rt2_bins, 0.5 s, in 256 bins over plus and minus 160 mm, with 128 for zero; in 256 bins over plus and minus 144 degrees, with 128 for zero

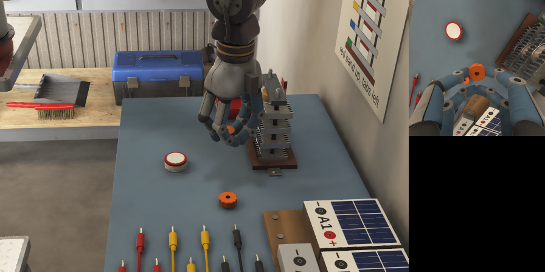R 741 -289 944, 1 0 -100, 86 51 1, 23, tips 18 -19 147, 18 20 147, -18 5 142, -18 -6 142. Camera 630 -1082 1455, 7 84 -54, 100 -7 1

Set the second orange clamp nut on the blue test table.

0 126 125 66 128 128 105 238 128 128 128 128 128 128 128 128 128 128 128 128
